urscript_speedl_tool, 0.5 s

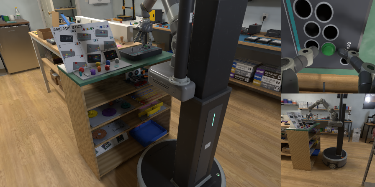R 41 383 1534, 0 100 0, -64 0 77, 42, tips 0 -34 176, 30 119 162, 0 32 178, -30 119 162. Base. Camera 1335, -1 49 87, 100 2 0

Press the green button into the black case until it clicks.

speedl(in_tool([-0.001, -0.057, -0.022, 0.00, 0.00, 0.00]), a=5)
rq_move(184)
set_thumb([0.000, 0.000, 0.000])
set_index([0.000, 0.002, -0.002])
set_middle([0.000, 0.000, 0.000])
set_ring([0.000, 0.002, -0.002])
set_base([0.000, 0.000, 0.000])
